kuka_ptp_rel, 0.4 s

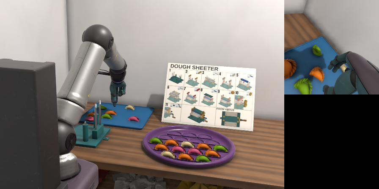R joints 12 42 15 74 4 30 -23, 711 26 74, 0 0 -100, 96 29 0, 40, tips 15 19 124, 24 74 126, 6 74 125, -10 41 66, -21 39 60. Torso joints 571. Base. Camera -701 -413 547, 94 20 -28, 22 -98 3

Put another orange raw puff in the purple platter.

PTP_REL {A1 -1.28, A2 1.71, A3 -0.57, A4 -0.50, A5 -0.43, A6 -1.41, A7 0.83}
GRIP(40.5)
